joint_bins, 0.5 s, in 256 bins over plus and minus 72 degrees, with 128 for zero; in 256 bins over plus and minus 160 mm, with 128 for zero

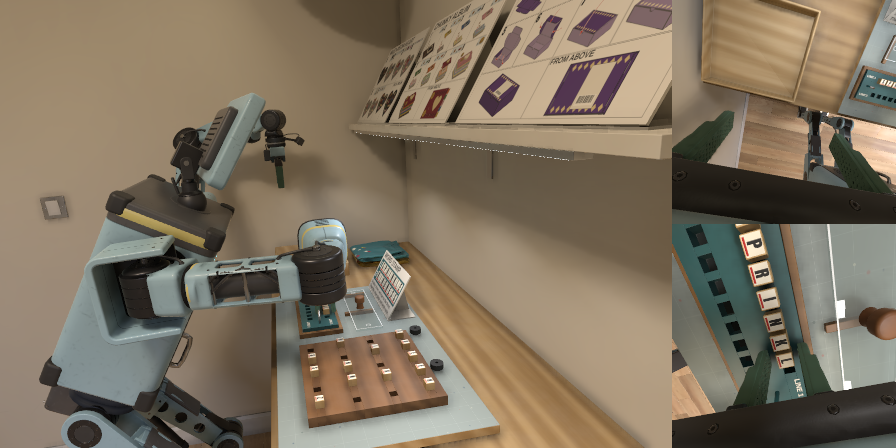R joints 122 19 -91 107 92 -89 0, 431 -22 57, 0 0 -100, 100 -3 0, 32. L joints 37 134 16 104 139 -98 21, 358 394 352, 0 0 -100, 0 -100 0, 110. Torso joints 367. Base. Camera 326 -1093 554, 14 96 -24, 98 -16 -8

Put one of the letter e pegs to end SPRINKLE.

133 130 134 127 135 122 126 74 128 128 128 128 128 128 128 255 128 128 128 128
